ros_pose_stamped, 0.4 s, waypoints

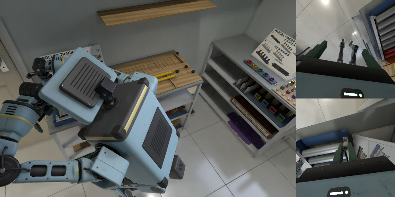R 690 -173 882, 0 0 -100, 71 -71 0, 17. L 413 129 1066, 0 0 -100, 0 -100 0, 110. Base. Camera -164 510 1880, 16 -64 -75, -95 -31 7
right_pose: {position: {x: 0.6902, y: -0.1734, z: 0.8817}, orientation: {x: -0.924, y: -0.383, z: -0.001, w: 0.000}}
right_gripper: {position: 0.0166}
left_pose: {position: {x: 0.4127, y: 0.1287, z: 1.0657}, orientation: {x: 1.000, y: 0.001, z: 0.000, w: 0.000}}
left_gripper: {position: 0.1100}
base: {forward: 0.0000, left: 0.0000, turn_left: 0.000}

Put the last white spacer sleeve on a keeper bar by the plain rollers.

right_pose: {position: {x: 0.6901, y: -0.1736, z: 0.8543}, orientation: {x: -0.924, y: -0.383, z: 0.000, w: 0.001}}
right_gripper: {position: 0.0086}
left_pose: {position: {x: 0.4128, y: 0.1287, z: 1.0657}, orientation: {x: 1.000, y: 0.001, z: 0.000, w: 0.000}}
